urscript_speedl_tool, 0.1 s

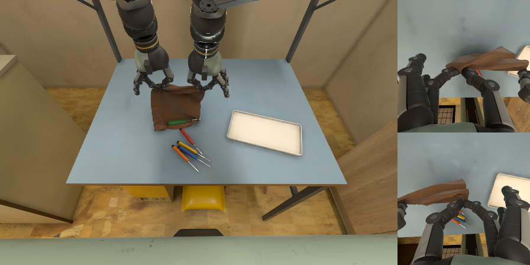R 14 395 455, -2 98 19, 100 3 -4, 0, tips 0 -9 146, 23 78 145, 0 5 146, -23 78 145. L -123 397 462, 5 99 11, 100 -4 -4, 0, tips 0 3 144, 23 -77 145, 0 -13 145, -23 -77 145. Base. Camera 577, 0 82 57, 100 0 0

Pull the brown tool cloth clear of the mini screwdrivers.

speedl(in_tool([0.035, -0.003, -0.074, 0.00, 0.05, -0.01]), a=5) # right
rq_move(255) # right
set_thumb([0.000, 0.000, 0.000]) # right
set_index([0.000, 0.000, 0.000]) # right
set_middle([0.000, 0.000, 0.000]) # right
set_ring([0.000, 0.000, 0.000]) # right
speedl(in_tool([0.026, 0.008, -0.066, 0.00, 0.13, 0.01]), a=5) # left
rq_move(255) # left
set_thumb([0.000, 0.000, 0.000]) # left
set_index([0.000, 0.000, 0.000]) # left
set_middle([0.000, 0.000, 0.000]) # left
set_ring([0.000, 0.000, 0.000]) # left
set_base([0.000, 0.000, 0.00])
